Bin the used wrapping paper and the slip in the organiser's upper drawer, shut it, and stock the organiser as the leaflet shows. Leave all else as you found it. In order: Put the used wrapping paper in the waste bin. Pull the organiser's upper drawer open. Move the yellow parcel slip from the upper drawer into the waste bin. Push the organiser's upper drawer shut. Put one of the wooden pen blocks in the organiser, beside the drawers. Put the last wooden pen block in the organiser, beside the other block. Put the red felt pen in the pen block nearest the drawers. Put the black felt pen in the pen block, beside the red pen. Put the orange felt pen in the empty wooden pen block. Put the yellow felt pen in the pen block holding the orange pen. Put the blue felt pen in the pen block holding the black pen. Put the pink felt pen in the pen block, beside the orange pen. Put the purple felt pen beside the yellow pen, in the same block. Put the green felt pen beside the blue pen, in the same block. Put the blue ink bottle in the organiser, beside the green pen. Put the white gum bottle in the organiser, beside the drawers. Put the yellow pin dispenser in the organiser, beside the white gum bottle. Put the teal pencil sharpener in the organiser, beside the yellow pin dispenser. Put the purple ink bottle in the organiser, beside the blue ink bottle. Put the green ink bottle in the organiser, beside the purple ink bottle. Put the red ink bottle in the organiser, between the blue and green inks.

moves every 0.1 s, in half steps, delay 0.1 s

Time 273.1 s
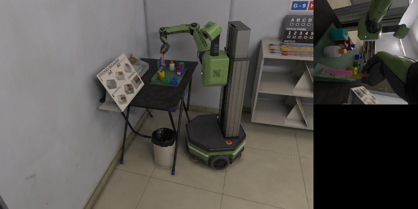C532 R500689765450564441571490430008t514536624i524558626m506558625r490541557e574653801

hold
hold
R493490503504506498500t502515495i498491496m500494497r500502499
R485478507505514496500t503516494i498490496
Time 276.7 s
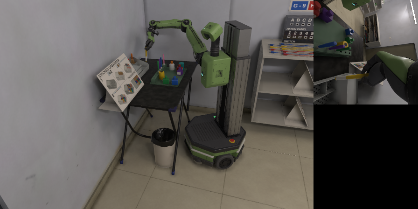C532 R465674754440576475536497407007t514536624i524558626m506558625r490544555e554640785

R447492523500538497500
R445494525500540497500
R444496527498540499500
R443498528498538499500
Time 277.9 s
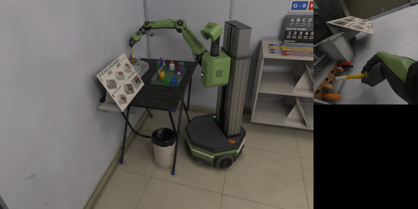C532 R432673775439576521456489411007t514536624i524558626m506558625r490544555e541638776

R474496516497520505500
R487496508
hold
hold
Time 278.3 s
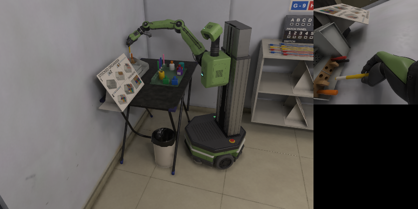C532 R428672778440576527446486417007t514536624i524558626m506558625r490544555e538638774

R500500500t505516495i497488495
hold
hold
R496502499497504500500m500496499
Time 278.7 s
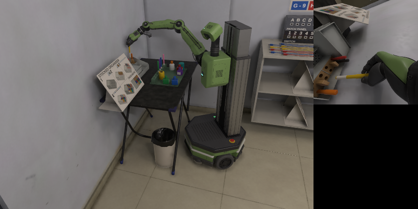C532 R428672778440575527446486417007t514536625i523558626m506558625r490544555e538638774

R493504500496508499500
R492510501494508498500
R494516501494508498500
R494532501
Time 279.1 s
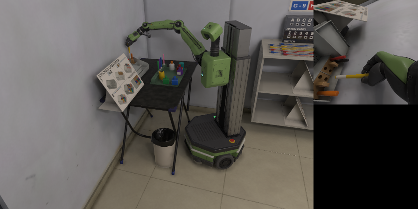C532 R426674779442577527442484420007t515536625i523558626m506558625r490544555e538639773

R497546500
R497550500500502500500
R497544500
R498526499500502500500
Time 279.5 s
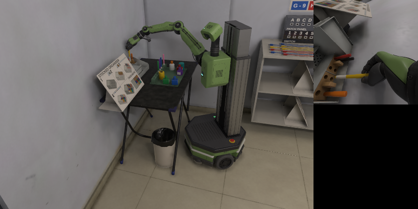C532 R426683779443577528440483422007t515536625i523558626m506558625r490544555e537641775

hold
hold
hold
R500500500
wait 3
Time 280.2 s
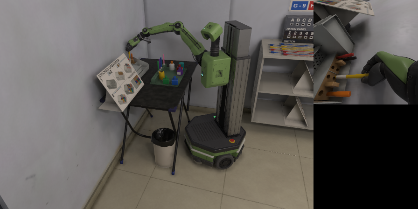C532 R426686779443577528439483422007t515536625i523558626m506558625r490544555e537642776

hold
R501500498
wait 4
R501500498502498501500
hold
R501500498502498501500
R500500500503498500500
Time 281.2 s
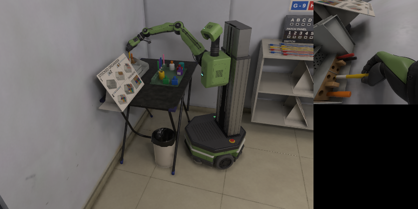C532 R426686779442577528440484422007t515536625i523558626m506558625r490544555e537642776

R500500500503498500500
R501500498502498501500
R501500498502498501500
R502498501502498501500
